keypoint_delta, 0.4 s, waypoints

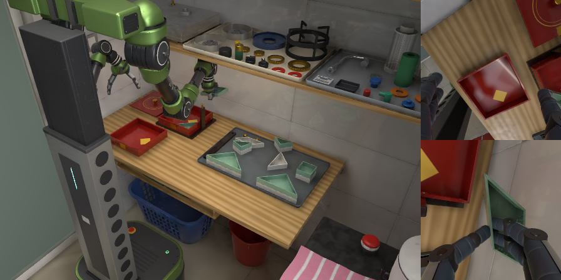R 8 998 1781, 19 80 57, 19 -60 78, 0, tips 0 -8 144, 12 6 146, -12 6 146. L -447 932 1723, 0 100 0, 94 0 33, 126, tips 0 75 145, 12 -74 147, -12 -74 147. Base. Camera 1183, 0 59 81, 100 1 0

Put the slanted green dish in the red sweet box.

R469488508471519470439523477t500520489i500481490m500481490 L500500500 B500500500
